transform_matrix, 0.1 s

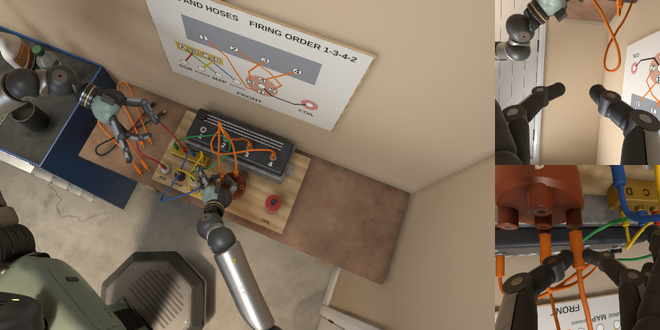R 619 28 161, 62 48 -63, -59 80 3, 7, tips 0 -12 143, 23 78 145, 0 12 145, -23 84 143. L 543 196 446, 34 -84 -42, 93 38 -1, 27, tips 0 23 145, 23 -100 132, 0 -22 146, -23 -102 130. Base. Camera 459 -249 1309, 21 21 -96, 70 -72 0
right matrix: -0.517 -0.594 0.616 0.619 -0.353 0.804 0.479 0.028 -0.780 0.030 -0.625 0.161; gripper: 0.007; thumb: 0.000 -0.012 0.143; index: 0.023 0.078 0.145; middle: 0.000 0.012 0.145; ring: -0.023 0.084 0.143
left matrix: -0.164 0.926 0.341 0.543 0.385 0.378 -0.842 0.196 -0.908 -0.007 -0.419 0.446; gripper: 0.027; thumb: 0.000 0.023 0.145; index: 0.023 -0.100 0.132; middle: 0.000 -0.022 0.146; ring: -0.023 -0.102 0.130
base: 0.000 0.000 0.000

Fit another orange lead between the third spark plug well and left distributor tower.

right matrix: -0.522 -0.595 0.611 0.618 -0.358 0.803 0.476 0.027 -0.774 0.030 -0.633 0.155; gripper: 0.000; thumb: 0.000 0.024 0.117; index: 0.023 0.077 0.145; middle: 0.000 -0.040 0.096; ring: -0.023 0.089 0.140
left matrix: -0.165 0.926 0.341 0.544 0.386 0.378 -0.841 0.196 -0.908 -0.007 -0.420 0.446; index: 0.023 -0.103 0.128; ring: -0.023 -0.103 0.130
